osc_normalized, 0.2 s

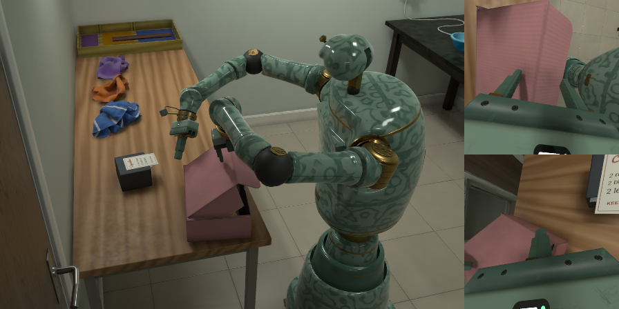R 624 -116 142, 22 69 -69, 57 -67 -48, 0. L 437 5 220, -17 -31 -93, -98 0 18, 78. Base. Camera 530 1281 1083, -5 -83 -56, -100 6 1

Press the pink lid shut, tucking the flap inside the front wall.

[0.077, 0.081, -0.050, -0.012, 0.279, -0.247, 1.00, 0.000, 0.000, 0.000, 0.000, 0.000, 0.000, -0.43, 0.000, 0.000, 0.000]
